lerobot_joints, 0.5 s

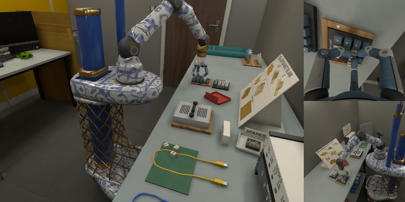R joints -55 46 -6 90 6 44 -120, 389 403 35, 0 0 -100, -97 24 0, 14, tips 0 -15 132, 14 8 132, -13 7 133. Torso joints 548. Base. Camera 492 -889 521, -28 83 -48, 94 33 2
{"j1.pos": -54.7, "j2.pos": 46.4, "j3.pos": -5.7, "j4.pos": 89.7, "j5.pos": 6.0, "j6.pos": 44.2, "j7.pos": -119.9, "grip.pos": 10, "thumb_x.pos": 0.0, "thumb_y.pos": -14.6, "thumb_z.pos": 132.3, "index_x.pos": 14.0, "index_y.pos": 7.7, "index_z.pos": 132.5, "middle_x.pos": -13.2, "middle_y.pos": 7.4, "middle_z.pos": 132.6, "t1.pos": 547.8, "forward.pos": 0.0, "left.pos": 0.0, "turn_left.pos": 0.0}

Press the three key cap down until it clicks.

{"j1.pos": -54.5, "j2.pos": 47.6, "j3.pos": -5.4, "j4.pos": 89.5, "j5.pos": 5.9, "j6.pos": 43.1, "j7.pos": -119.8, "grip.pos": 0, "thumb_x.pos": 0.0, "thumb_y.pos": -6.9, "thumb_z.pos": 132.3, "index_x.pos": 6.6, "index_y.pos": 3.9, "index_z.pos": 132.6, "middle_x.pos": -6.4, "middle_y.pos": 3.1, "middle_z.pos": 132.7, "t1.pos": 547.8, "forward.pos": -0.1, "left.pos": -0.1, "turn_left.pos": 0.0}
